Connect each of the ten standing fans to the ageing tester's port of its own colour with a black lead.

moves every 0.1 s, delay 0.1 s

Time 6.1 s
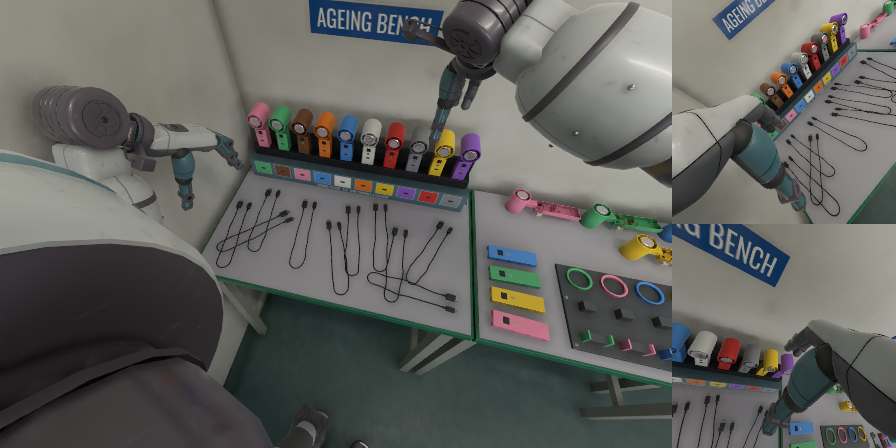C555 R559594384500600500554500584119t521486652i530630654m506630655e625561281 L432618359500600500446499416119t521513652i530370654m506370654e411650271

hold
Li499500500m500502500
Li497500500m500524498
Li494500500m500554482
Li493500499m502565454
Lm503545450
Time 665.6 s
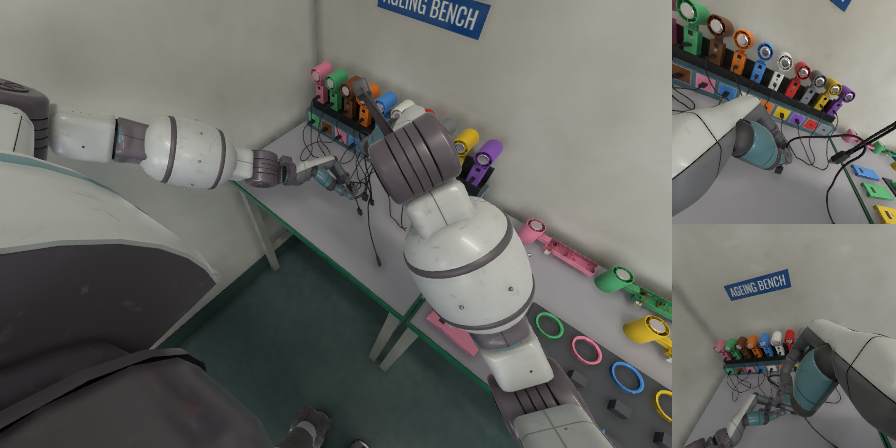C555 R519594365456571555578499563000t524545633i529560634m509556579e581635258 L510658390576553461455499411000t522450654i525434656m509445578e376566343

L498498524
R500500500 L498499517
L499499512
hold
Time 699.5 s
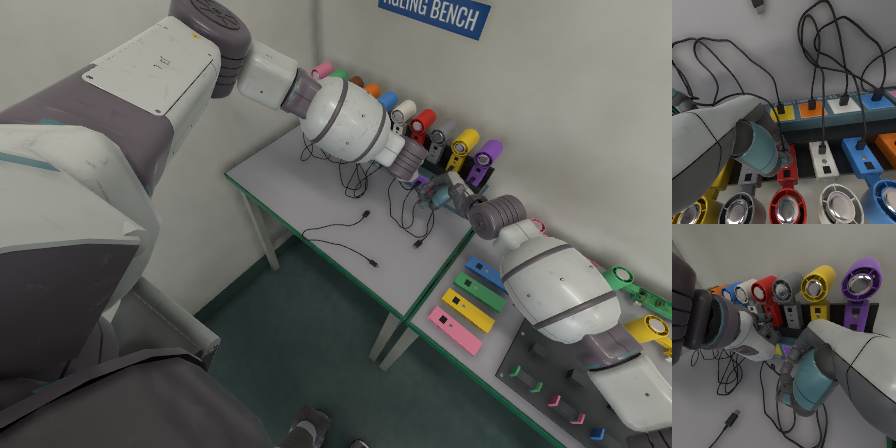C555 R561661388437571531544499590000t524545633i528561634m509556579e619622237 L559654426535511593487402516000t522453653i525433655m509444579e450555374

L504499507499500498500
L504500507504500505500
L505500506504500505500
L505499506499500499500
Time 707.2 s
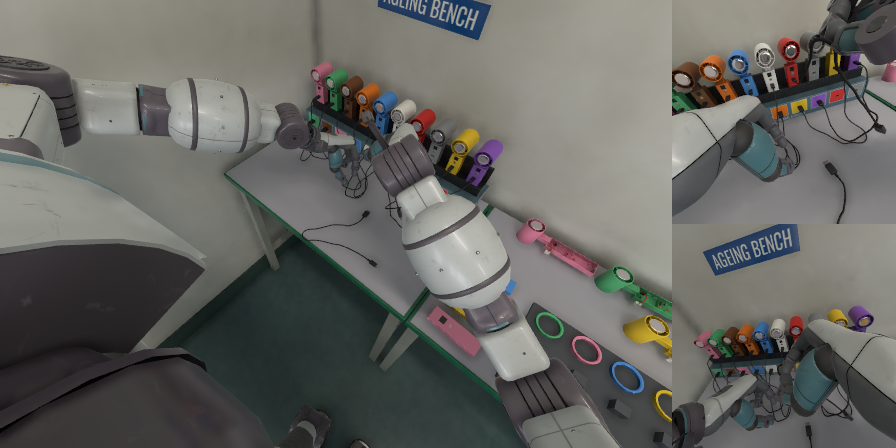C555 R522623394456571555578499563000t524545633i528561634m509556579e582634258 L508660406528594479437502423011t521464654i523420655m508446593e383564349

R496500503
L499500500
hold
R500499499
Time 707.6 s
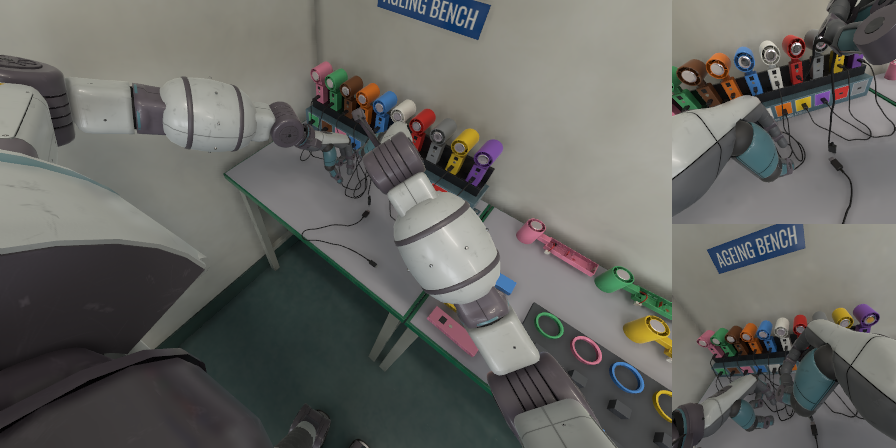C555 R521623395456571555578499563000t524545633i528561634m509556579e581634259 L506661407528594479437502423011t521464654i523420655m508446593e382563349

hold
hold
hold
hold
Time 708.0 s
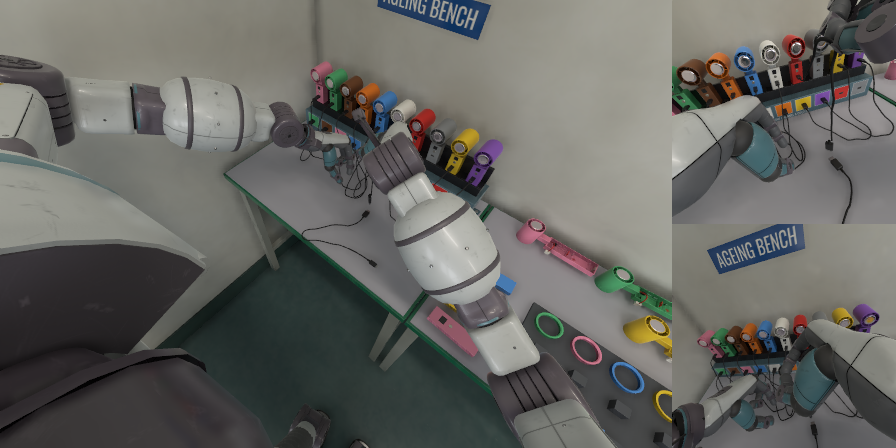C555 R521623395456571555578499563000t524545633i528561634m509556579e581634259 L506661407528594479437502423011t521464654i523420655m508446593e382563349

hold
hold
hold
hold
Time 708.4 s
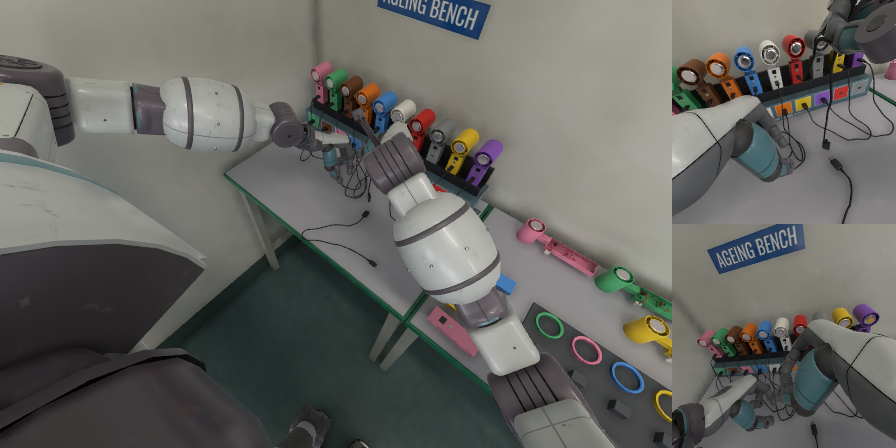C555 R521623395456571555578499563000t524545633i528561634m509556579e581634259 L506661407528594479437502423011t521464654i523420655m508446593e382563349

hold
hold
hold
hold
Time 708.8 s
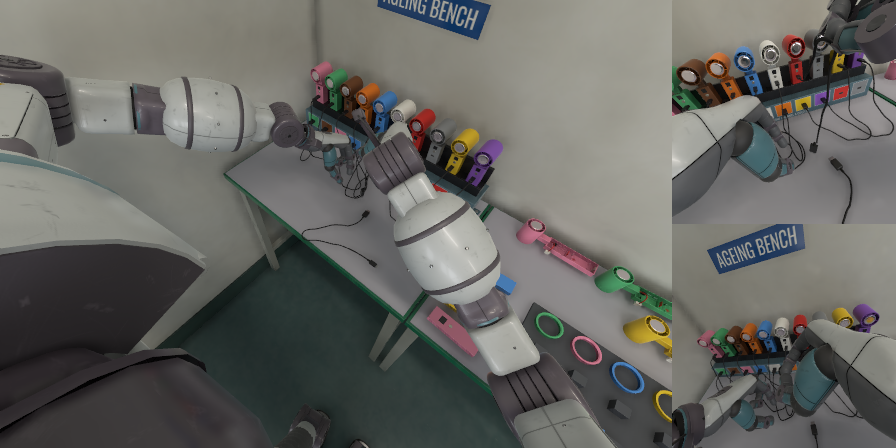C555 R521623395456571555578499563000t524545633i528561634m509556579e581634259 L506661407528594479437502423011t521464654i523420655m508446593e382563349

hold
hold
hold
hold
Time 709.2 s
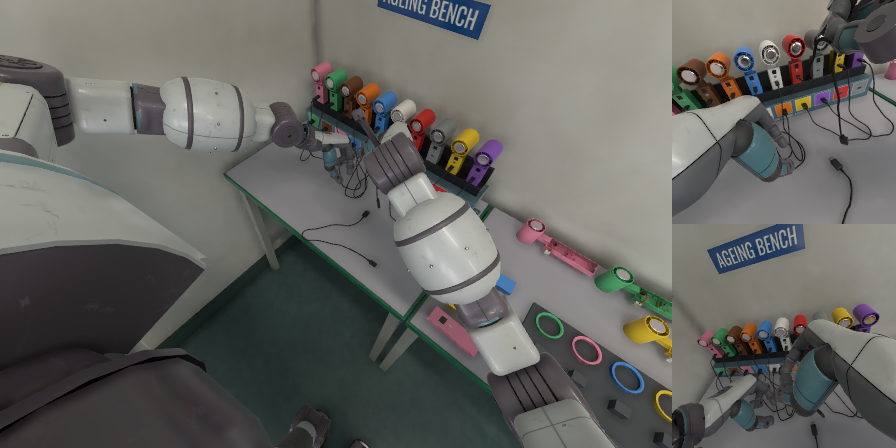C555 R521623395456571555578499563000t524545633i528561634m509556579e581634259 L506661407528594479437502423011t521464654i523420655m508446593e382563349

hold
hold
hold
hold
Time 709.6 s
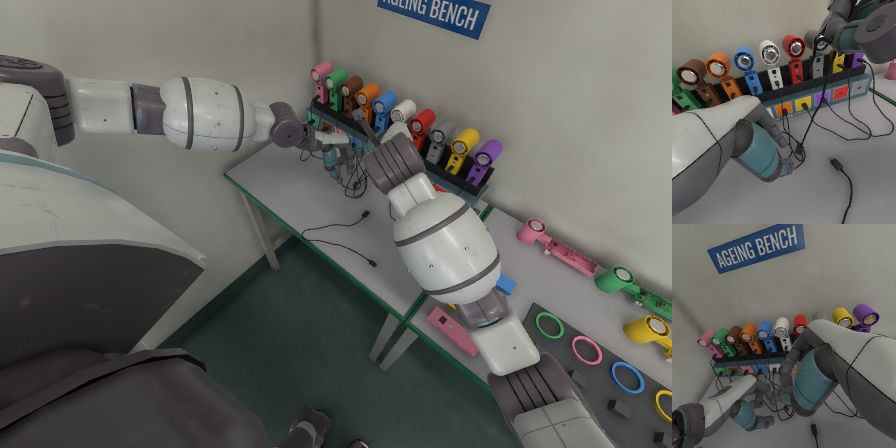C555 R521623395456571555578499563000t524545633i528561634m509556579e581634259 L506661407528594479437502423011t521464654i523420655m508446593e382563349

hold
hold
hold
hold
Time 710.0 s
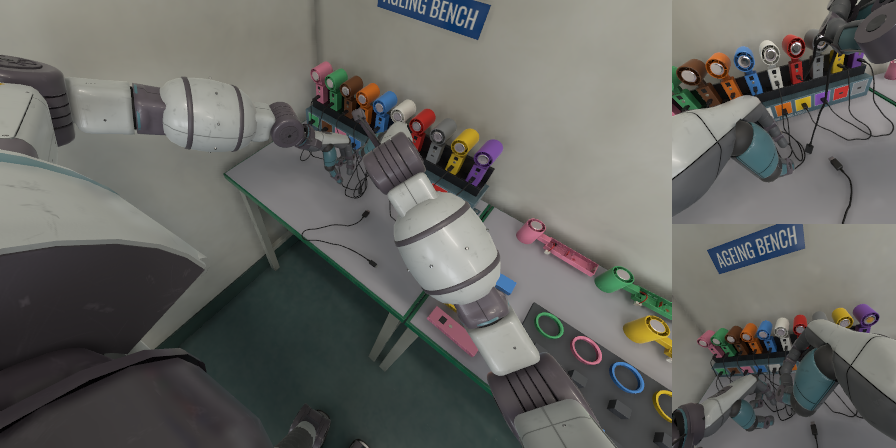C555 R521623395456571555578499563000t524545633i528561634m509556579e581634259 L506661407528594479437502423011t521464654i523420655m508446593e382563349

hold
hold
hold
hold
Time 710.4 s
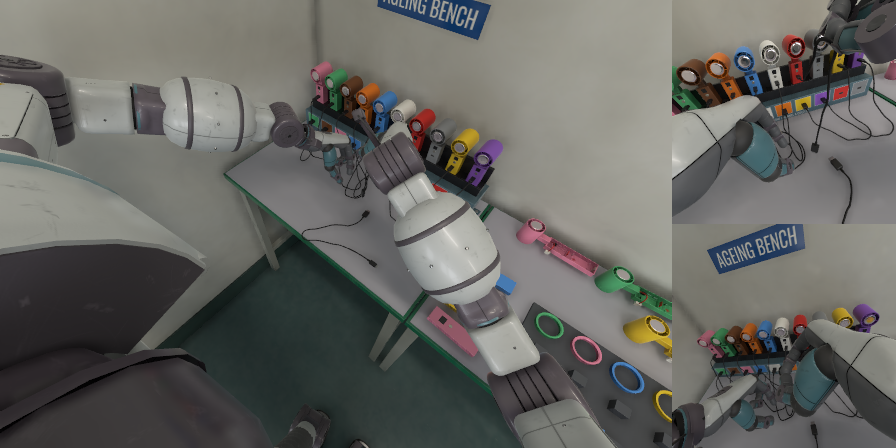C555 R521623395456571555578499563000t524545633i528561634m509556579e581634259 L506661407528594479437502423011t521464654i523420655m508446593e382563349

hold
hold
hold
hold
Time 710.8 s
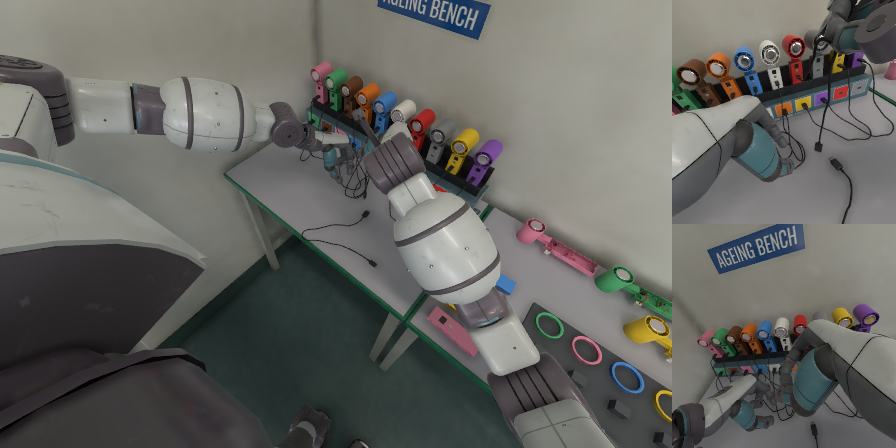C555 R521623395456571555578499563000t524545633i528561634m509556579e581634259 L506661407528594479437502423011t521464654i523420655m508446593e382563349

hold
hold
hold
hold
